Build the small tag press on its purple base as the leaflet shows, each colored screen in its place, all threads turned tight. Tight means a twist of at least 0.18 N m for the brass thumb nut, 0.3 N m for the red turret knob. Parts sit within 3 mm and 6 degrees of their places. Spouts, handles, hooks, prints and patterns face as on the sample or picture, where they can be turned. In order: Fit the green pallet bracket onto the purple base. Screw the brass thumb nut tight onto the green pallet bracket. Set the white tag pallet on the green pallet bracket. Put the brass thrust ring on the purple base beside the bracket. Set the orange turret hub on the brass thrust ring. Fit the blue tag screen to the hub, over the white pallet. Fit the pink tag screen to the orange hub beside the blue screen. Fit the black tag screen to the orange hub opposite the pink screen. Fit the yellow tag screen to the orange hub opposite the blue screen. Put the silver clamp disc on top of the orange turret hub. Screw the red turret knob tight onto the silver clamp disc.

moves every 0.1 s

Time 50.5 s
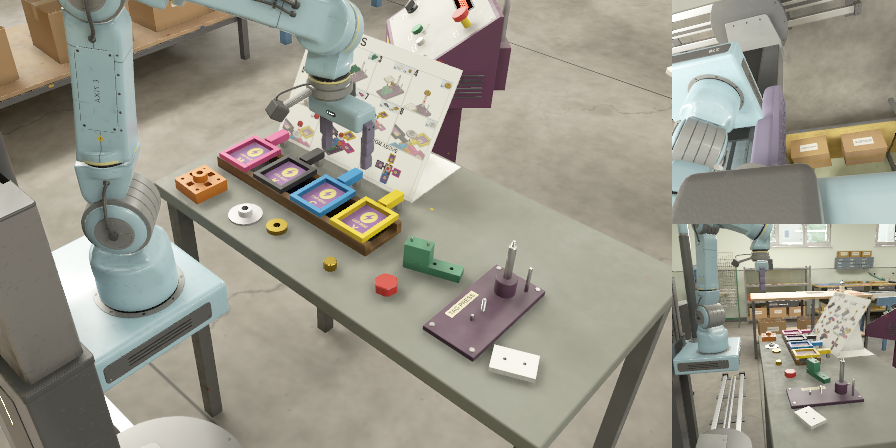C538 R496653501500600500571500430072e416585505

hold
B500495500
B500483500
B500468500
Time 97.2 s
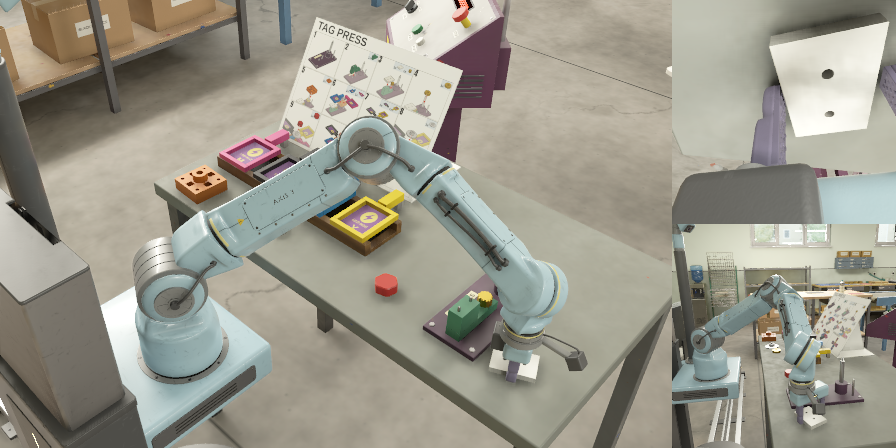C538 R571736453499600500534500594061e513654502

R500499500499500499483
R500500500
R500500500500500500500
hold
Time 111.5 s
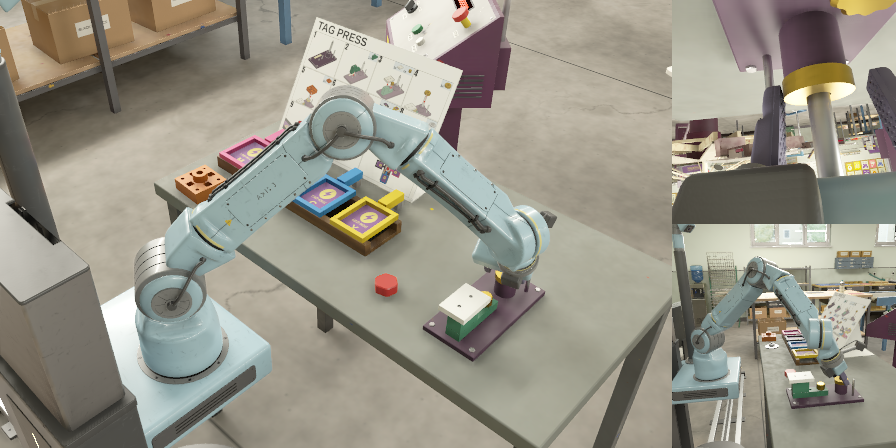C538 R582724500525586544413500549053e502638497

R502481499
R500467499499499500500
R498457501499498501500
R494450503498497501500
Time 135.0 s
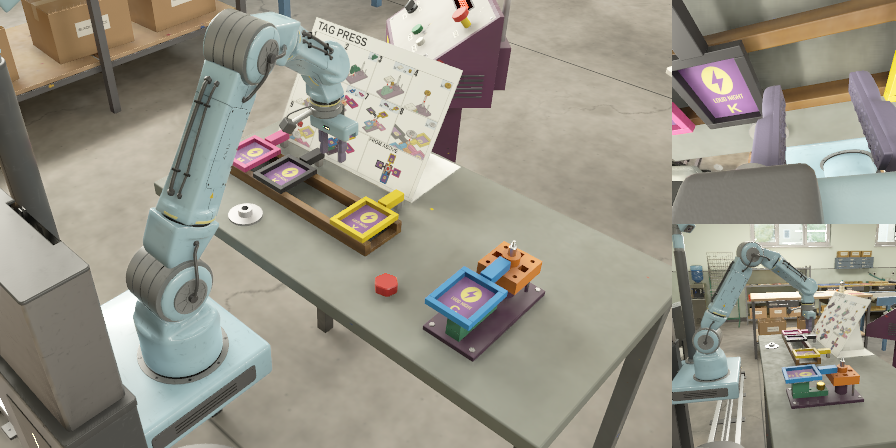C538 R492710589501600499571499430041e462619523

R467504542
R466504542
R466504543
R466505543
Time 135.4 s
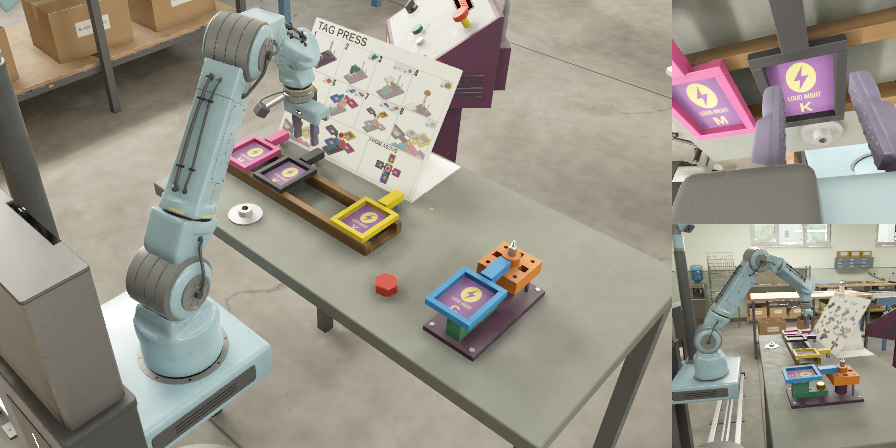C538 R477712608500600499571499430041e459624535

R467506542e495517529
R468507540501500500500e494519529
R470510539
R472513535
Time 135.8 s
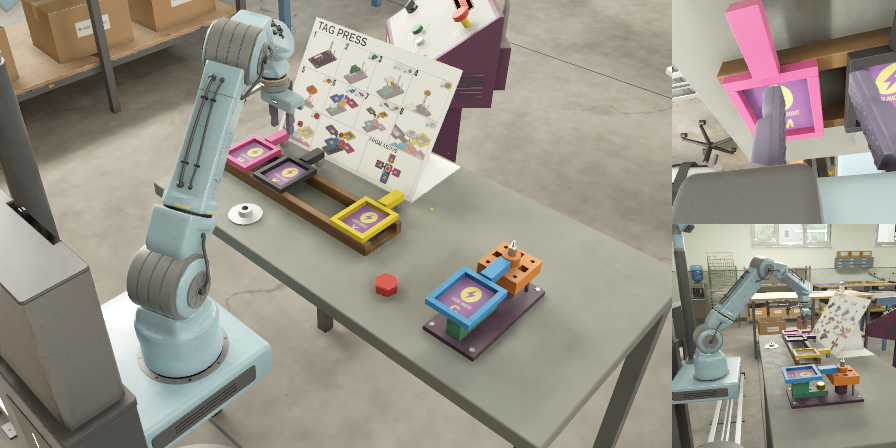C538 R463715626500600500571499430041e455633549

R480515525
R489515514
R496509506
hold
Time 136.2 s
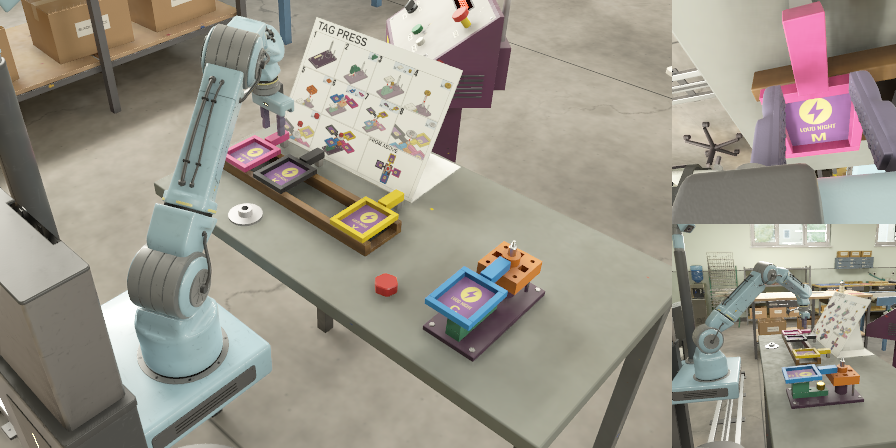C538 R459721631500600500571499430041e453639556

hold
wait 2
R501504500
R501509499
R502515498500499501500
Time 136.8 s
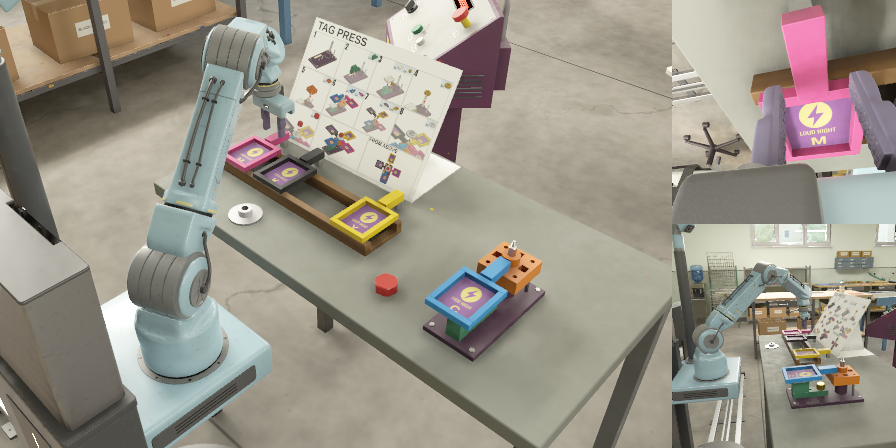C538 R459722631500600500571500430041e453639556

R502517497500499501490
R503514498
R502510498
R501505499
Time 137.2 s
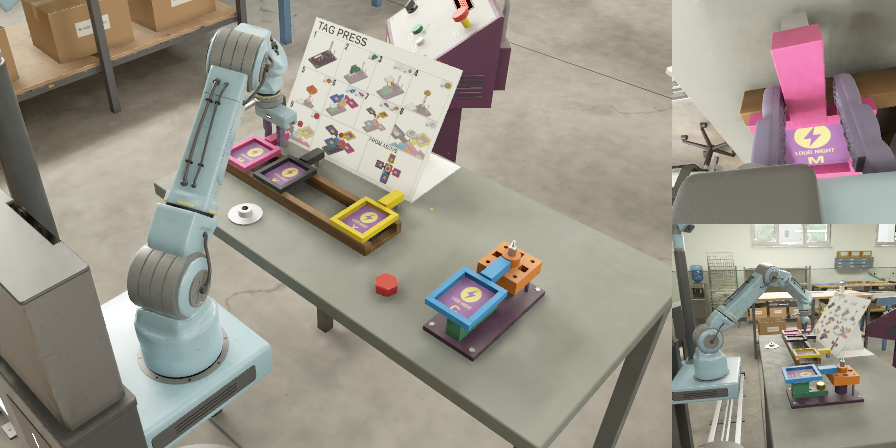C538 R460728630499600500572500430031e455641557

hold
R500500500
R500500500500500500482
hold
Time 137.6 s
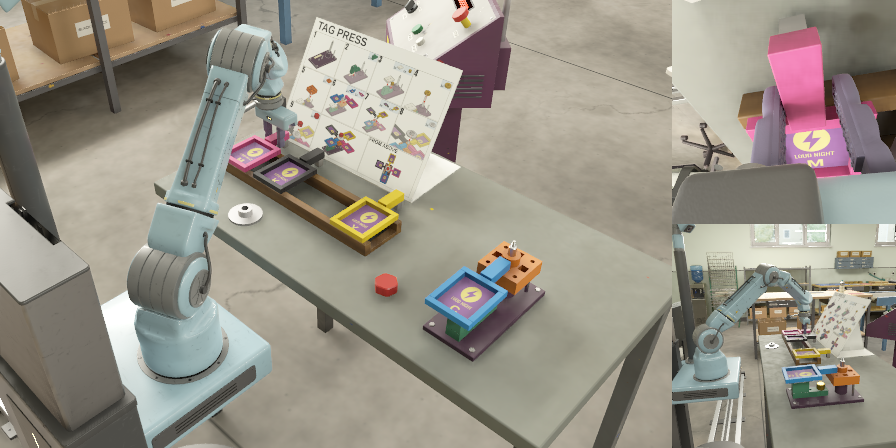C538 R460729630499600500572500430028e455641557

hold
hold
hold
hold
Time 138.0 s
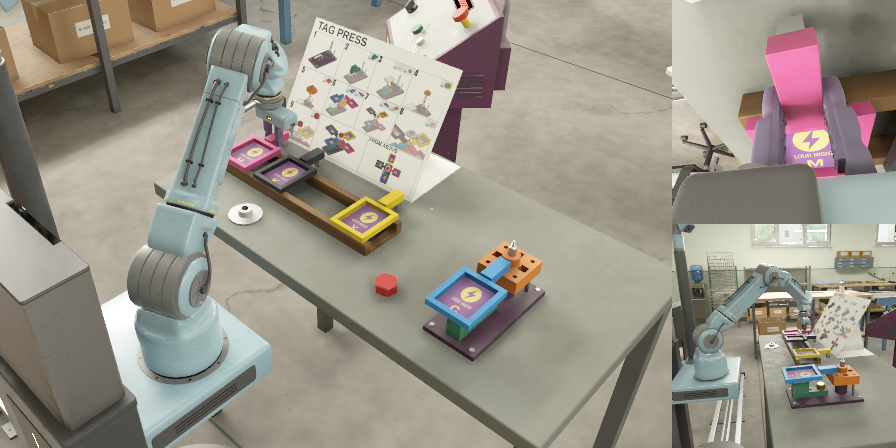C538 R460729630499600500572500430023e455641557

hold
hold
R500490500
R500479500500499500500
R502463498500496500500
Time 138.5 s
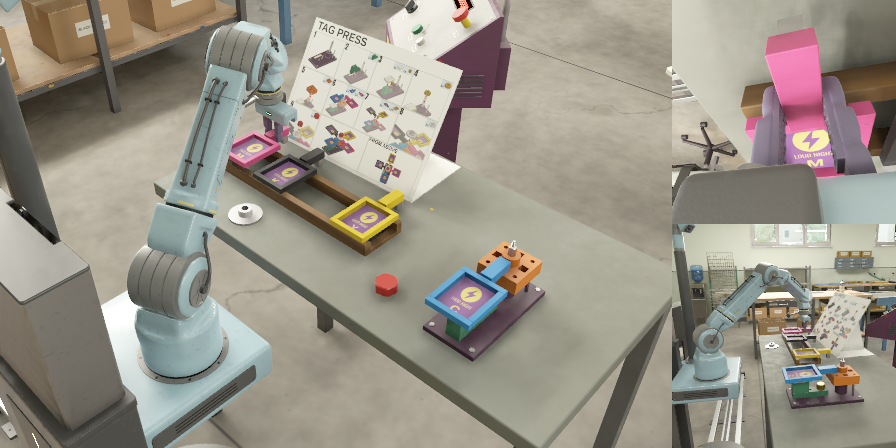C538 R460724630500600500572500431023e454639556

R504452496500493500500
R508447491500491500500
R511448487500490500500
R518454480500489500500
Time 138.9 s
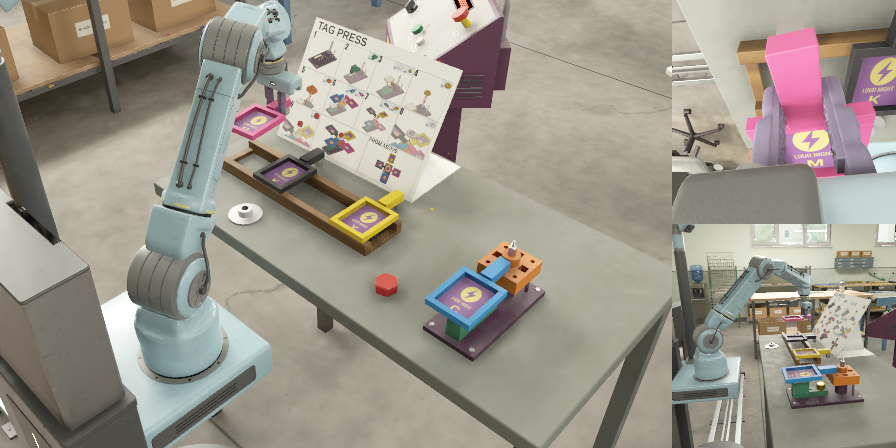C538 R464702626500600500580500441023e454631548

R524462473500487500500
R531473467499487500500
R534484463499488500500
R536492461500489500500
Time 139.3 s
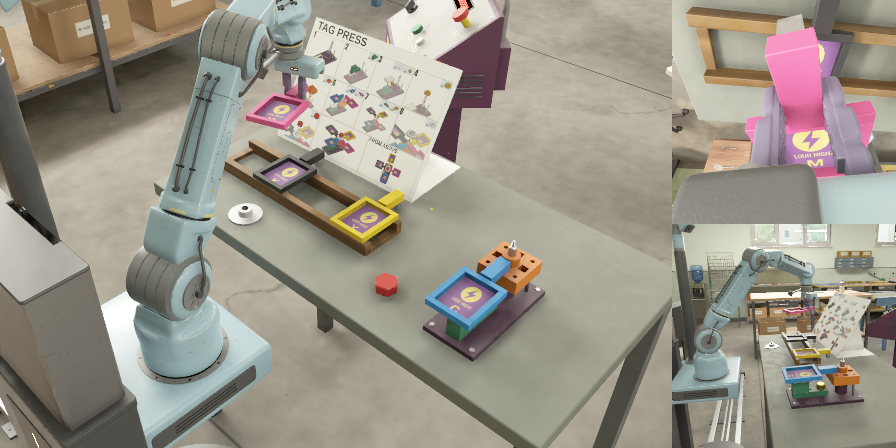C538 R475691615500600500589500455023e457623534

R536497460500489500500
R538499459499489500500
R538499459499489500500
R536499460500489500500e511493474
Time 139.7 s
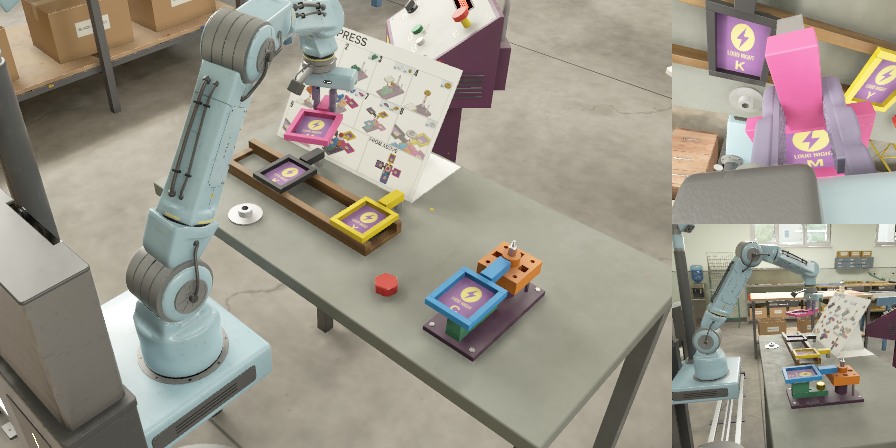C538 R493689594500600500596500473023e461618522

R536500460500489500500
R538500459499489500500
R536499460499489500500
R536499460500489500500
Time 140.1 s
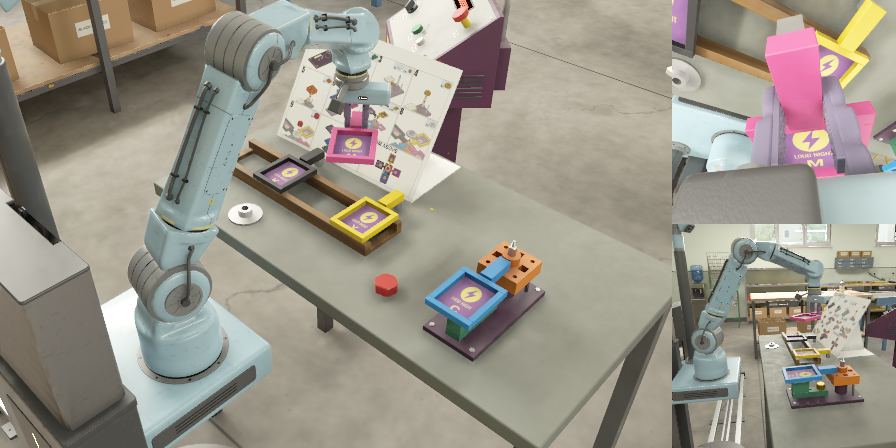C538 R509689576499600500600501490023e465616511

R537499459500489500500
R538499460499489500500
R537500461499489500500
R537500459500489499500
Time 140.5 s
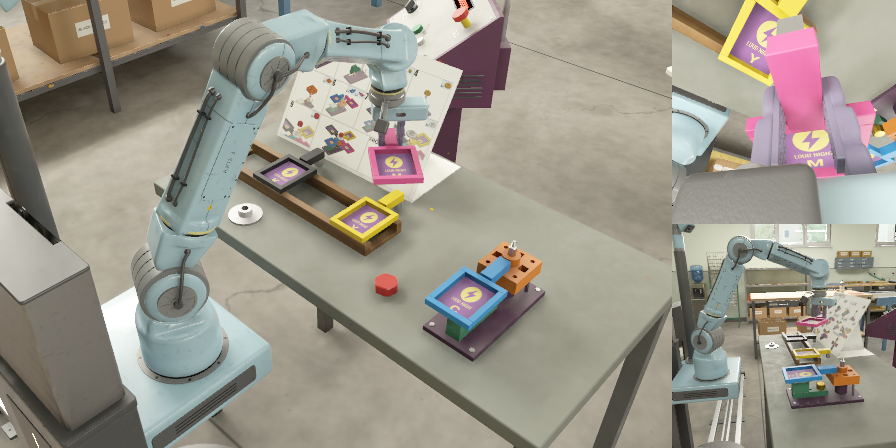C538 R525689558499600500600501508023e469616504

R537499459500489499500
R537499460499489500500
R537500461499489500500
R537500460500489500500
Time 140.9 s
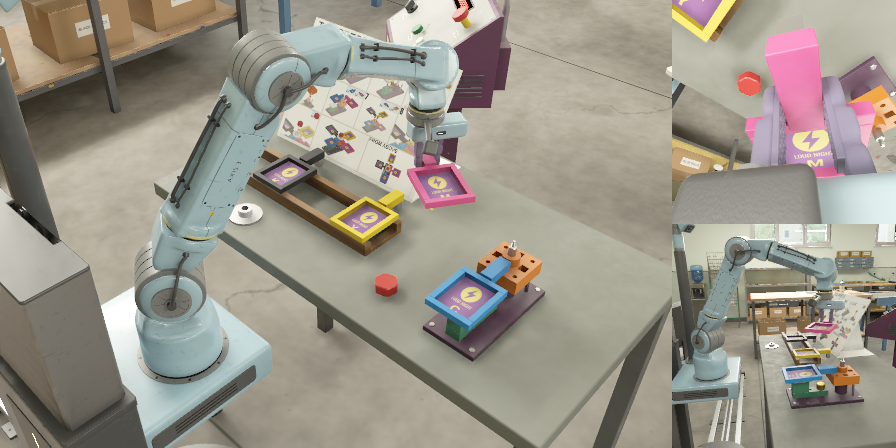C538 R541689541499600500597501524023e475618497

R537499459500489500500
R537500459500489500500
R537499460500489500500
R536499460500489499500
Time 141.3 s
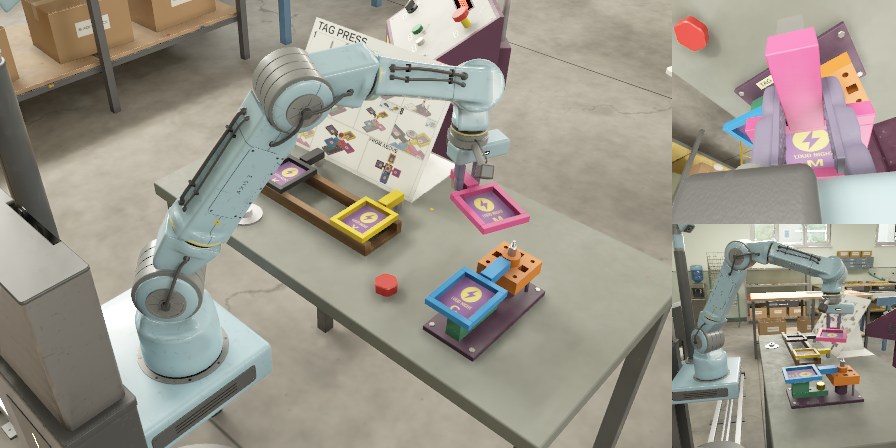C538 R555689524499600500592501539023e484622491

R537500460500489499500
R536501461499489500500
R536504461499489500500
R534509463500489500500
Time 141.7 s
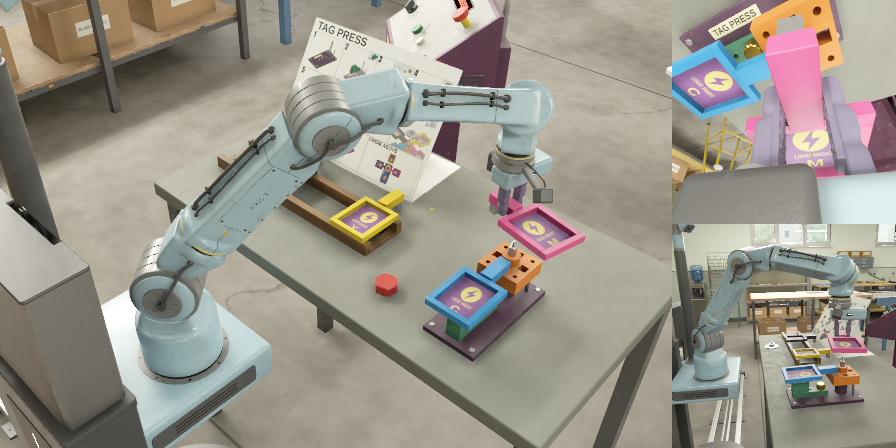C538 R574690504499600500583501556023e495631484

R531515465500489500500
R526525472500489500500e523524484
R520532479500490499500
R511530489500493499500
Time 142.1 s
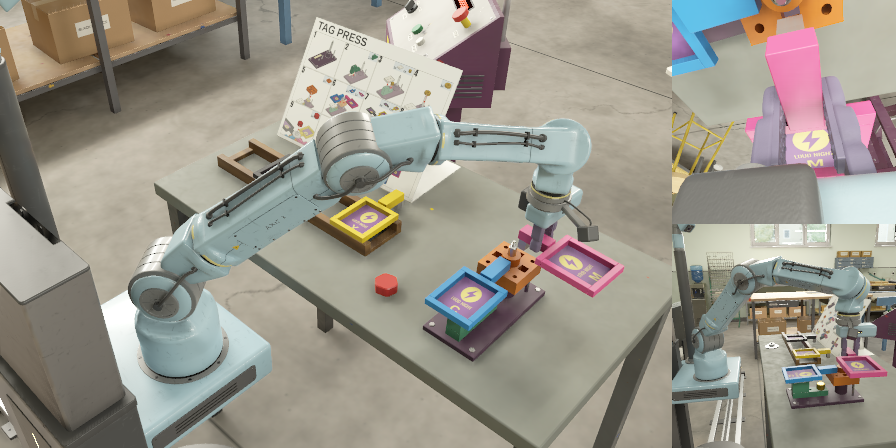C538 R585700491499600500573501568023e505641478

R503523497500496499500
R500512499
hold
hold
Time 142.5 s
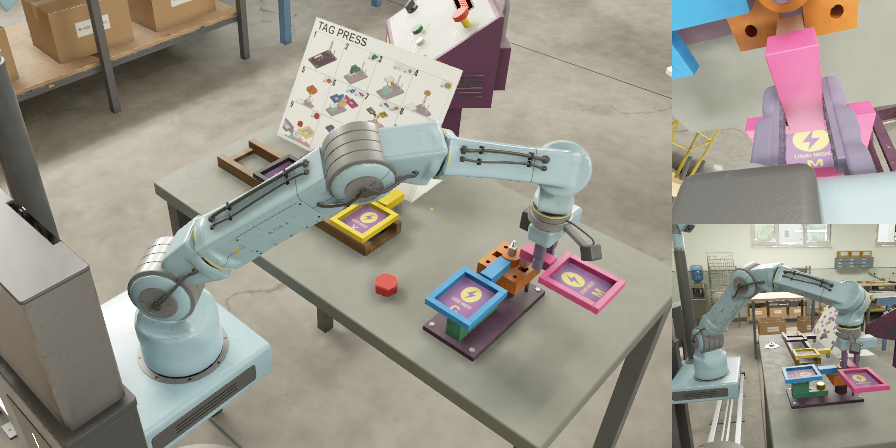C538 R586707490500600500570500571023e507643476

hold
hold
R500503501499499500500
R500507501
R500509501
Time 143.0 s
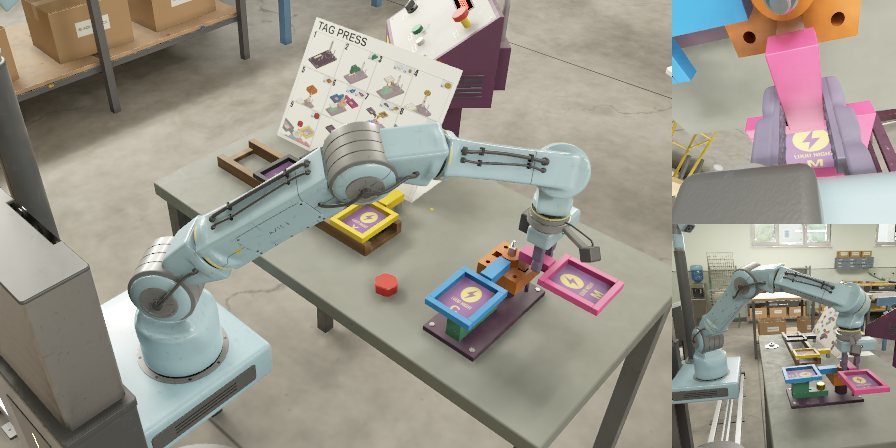C538 R586709491500600499570501572023e507643476

R500509500
R500510499
R500512500
R500509500
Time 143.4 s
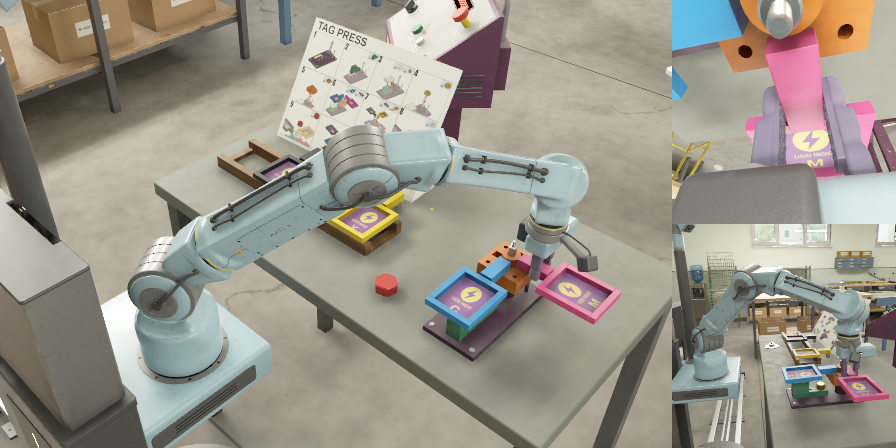C538 R586714491500600500570501572023e508644476

R500506500
R500503500
R500501500
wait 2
R500501500500500500514
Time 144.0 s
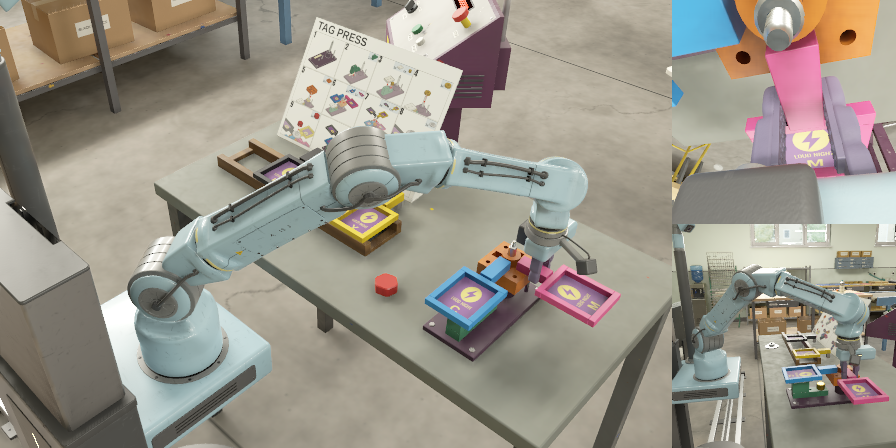C538 R586715491500600500570500572023e508645476

hold
hold
hold
hold
hold
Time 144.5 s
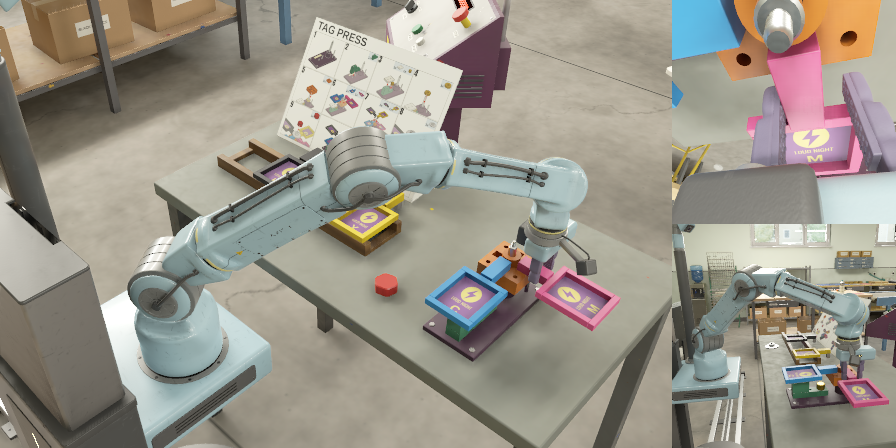C538 R586715491500600500570500572037e508645476

hold
hold
R498492498
R496484497
R496474498500501500500
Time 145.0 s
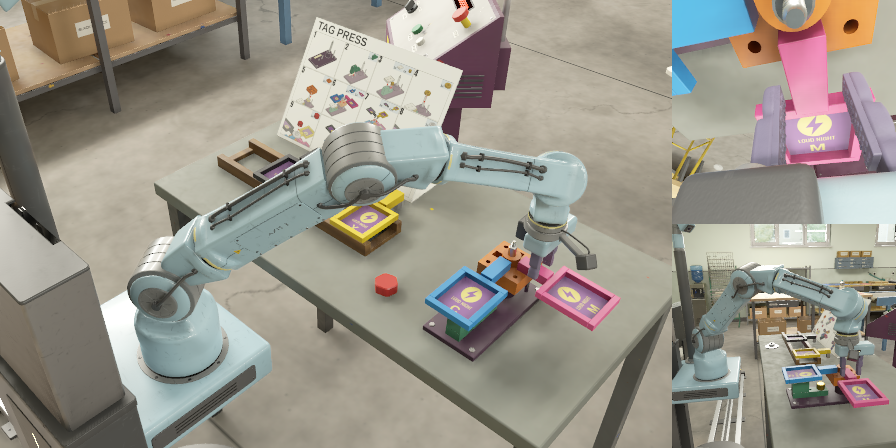C538 R585710490500600500570500571037e507643476

R496468503500503500500
R487469515500509500500
R476476528500514500504
R469486536500516501500
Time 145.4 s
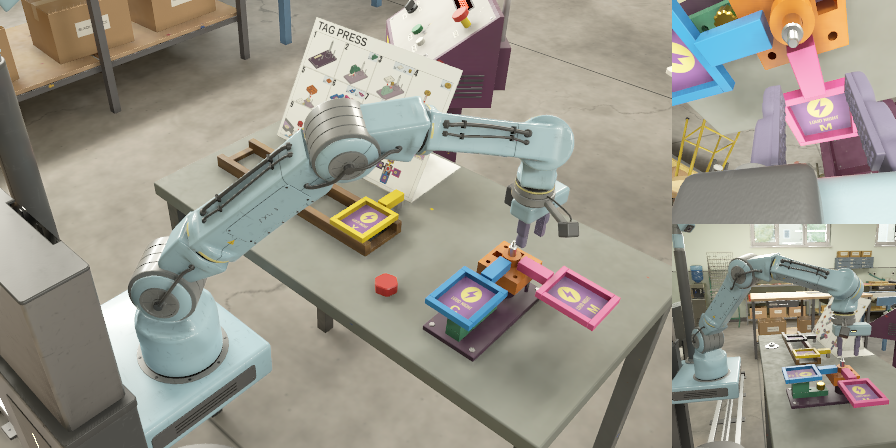C538 R577698498500600500580500560041e500635479

R466495538500515501500
R466502538500514500500
R465505539500514500500
R466506539500514500500
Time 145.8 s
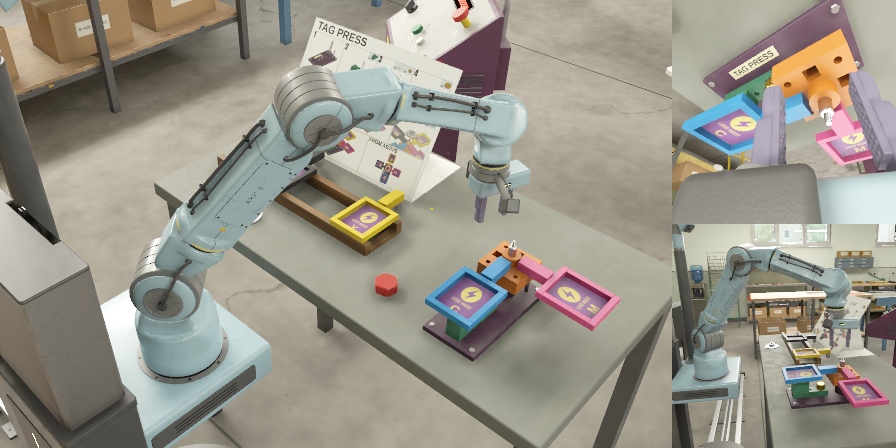C538 R564699514499600500590501543041e490626487

R466506538500514500500
R466506538500514500500
R467506539500514500500
R467506539500513500500
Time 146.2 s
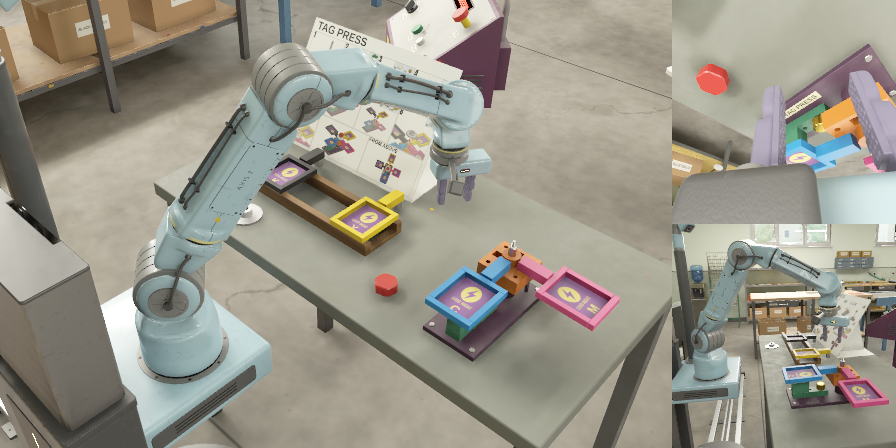C538 R548702533499600500598501520041e482621495

R465506539500513500500
R465506538500514500500e487495514
R467505538500514500500
R467506538500514500500
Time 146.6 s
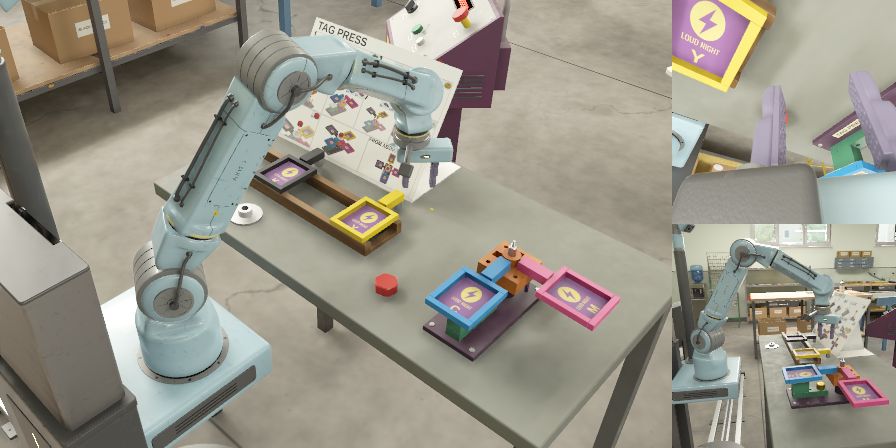C538 R534704548500600500600500502041e476619502

R465506539500514500500
R466506539500513500500
R466506539500513500500
R466506538500514500500
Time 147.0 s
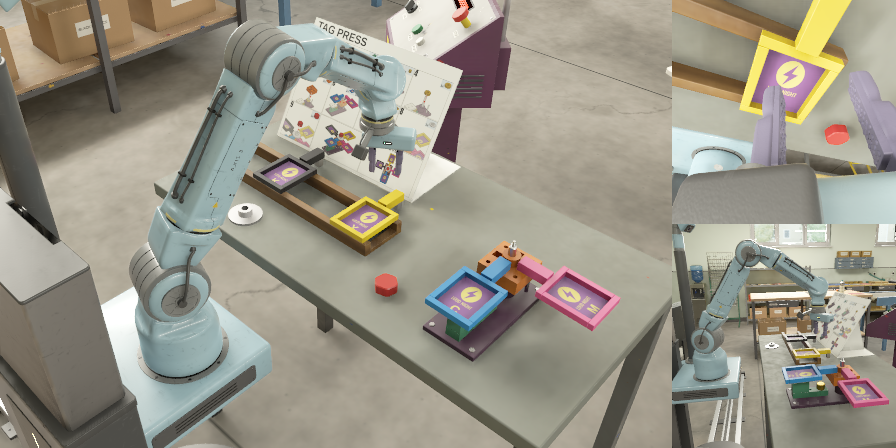C538 R517707568500600499598500479041e471619511

R466506538501514500500
R467506538501513500500
R466506539500513500500
R466506539500514500500
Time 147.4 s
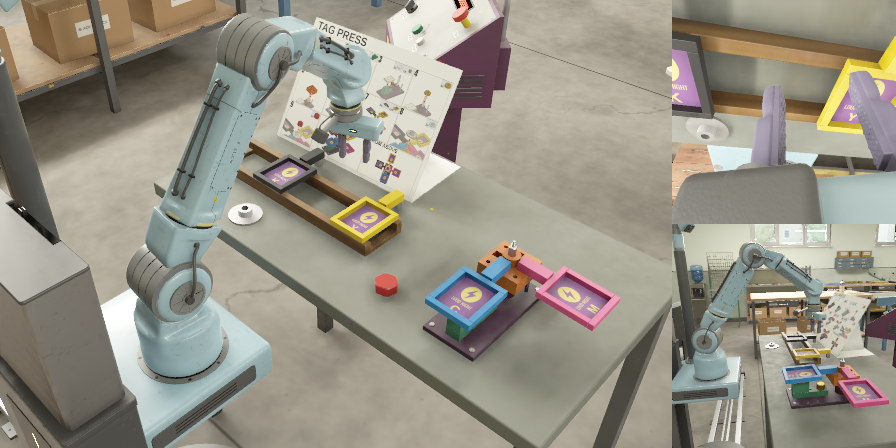C538 R502710585500600500591500459041e467620521

R466507538500514500500
R466507538500514500500
R467509537500514500500
R470511535500513500500
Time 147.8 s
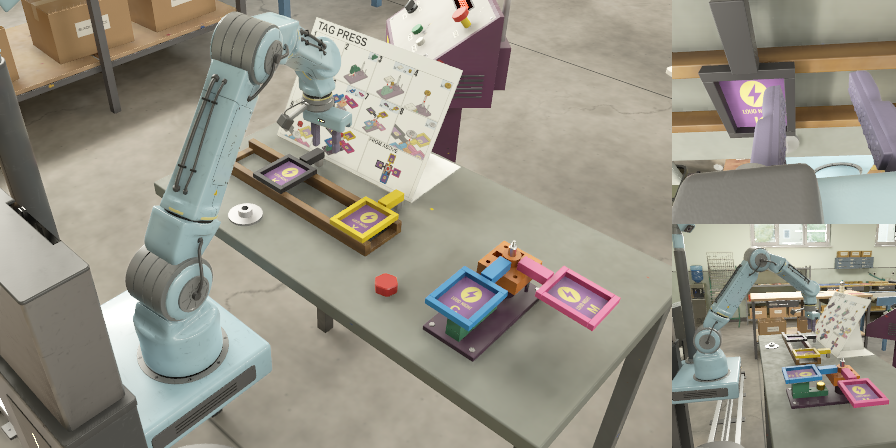C538 R488714601500600500580500440041e463624532

R472514532500513501500
R481516522501510500500
R490515512501506500500
R495509505500503500500
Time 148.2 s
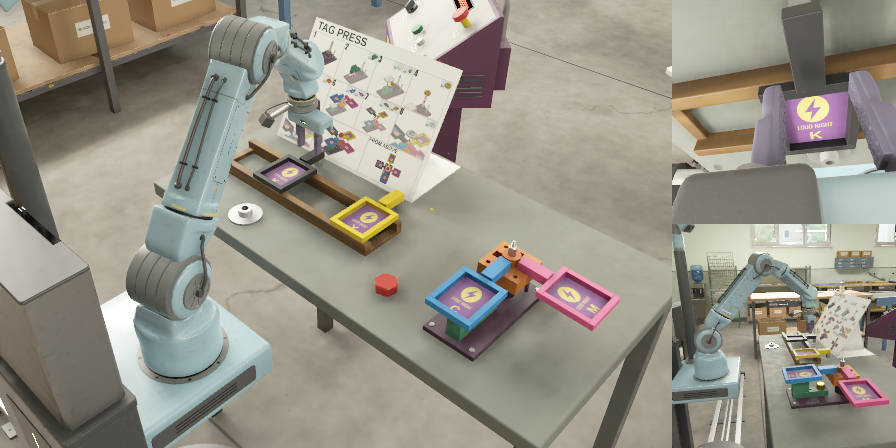C538 R481720610500600500572500430041e460629541

hold
hold
hold
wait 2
R501504499
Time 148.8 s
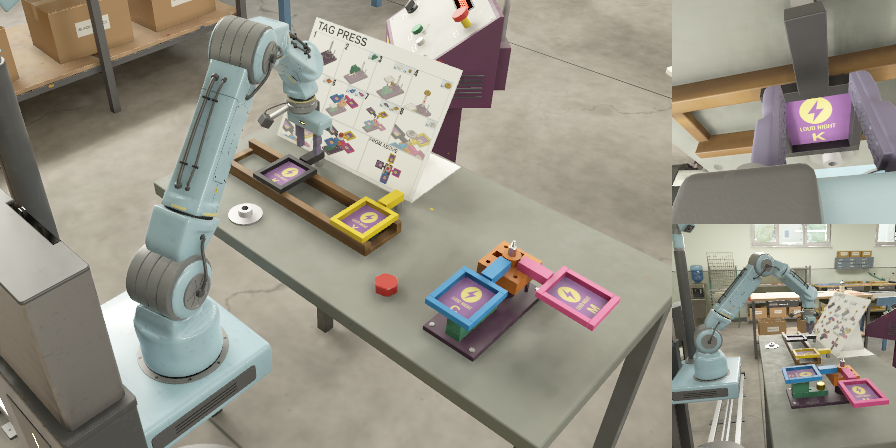C538 R480720610500600500572500430041e460629542

R502509498
R502515498
R502517497500500500490
R503514498
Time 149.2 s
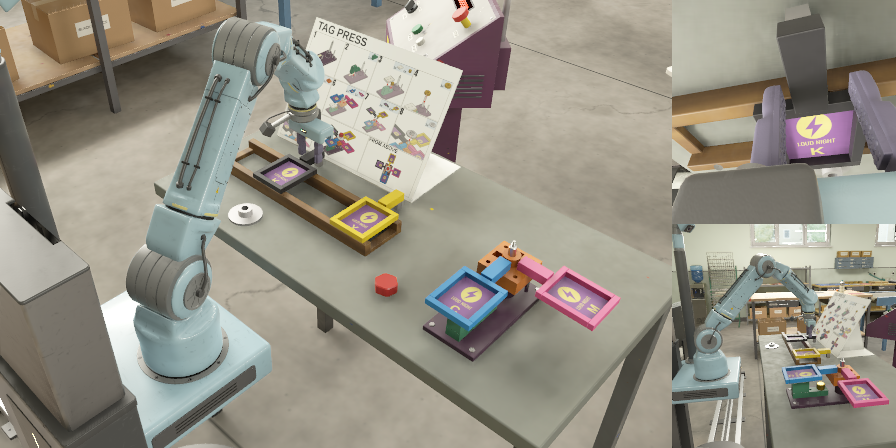C538 R481725609500600500572500430041e461631543

R502510498
R501505499
hold
R500500500
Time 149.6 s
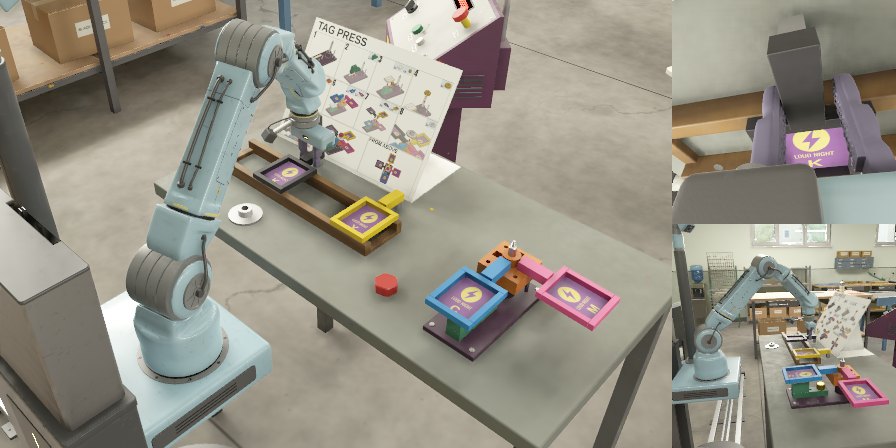C538 R482729609500600500572500430031e462632544

R500500500501500500482
hold
hold
hold
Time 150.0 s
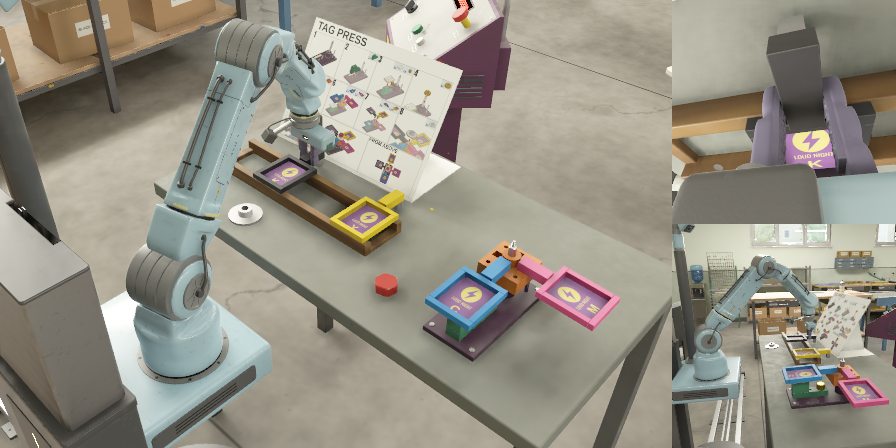C538 R482729609500600501572501430024e462631544

hold
hold
hold
hold
R500491499500501500500
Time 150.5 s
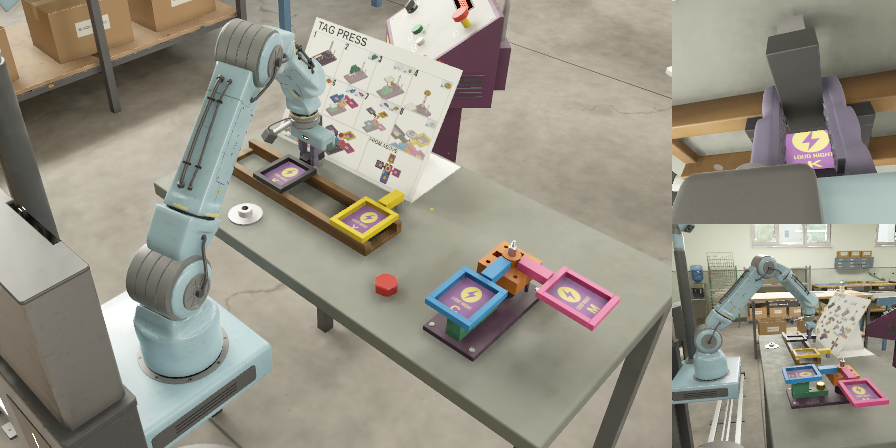C538 R482729609500600501572501430023e462631544

R503482496500503500500
R514476485500510500500
R526476474499516500500
R533480466499518500500
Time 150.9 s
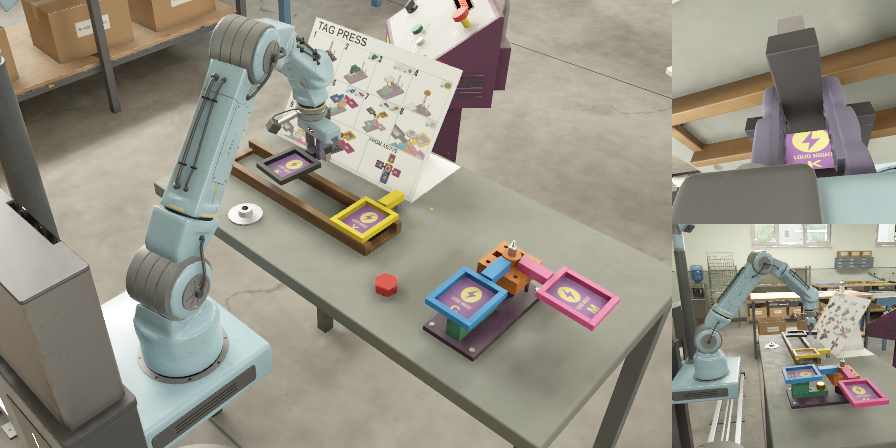C538 R488720602500600501561500421023e461626537

R535485463500518501500
R536489462500518501500
R537490461499518500500
R536491462499517500500
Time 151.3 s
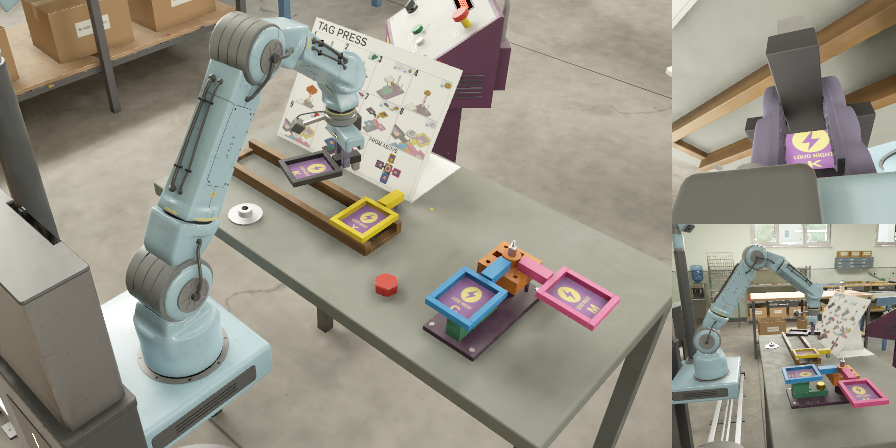C538 R504714586500600500537500407023e463622527

R537491461500517500500
R537492461500517500500
R537491462500517500500e511498483
R536491463500518500500e512499484
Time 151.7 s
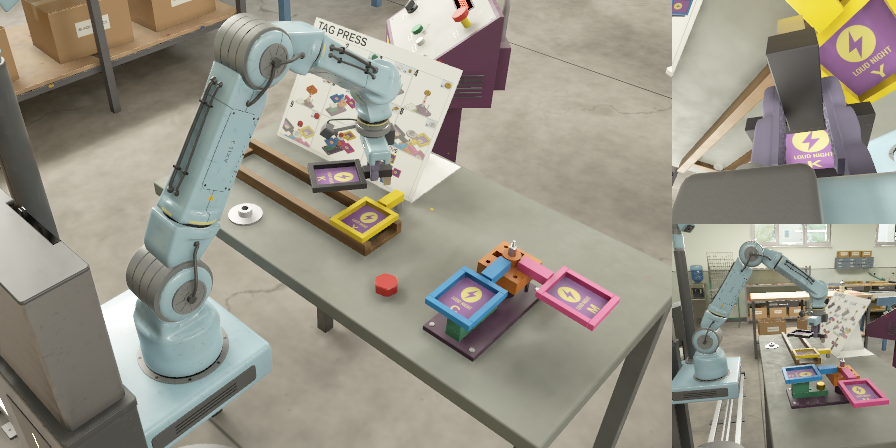C538 R518711570500600500515500401023e467620519

R537491462499518500500
R536491462499517500500
R537492462500517500500
R536492462500518500500
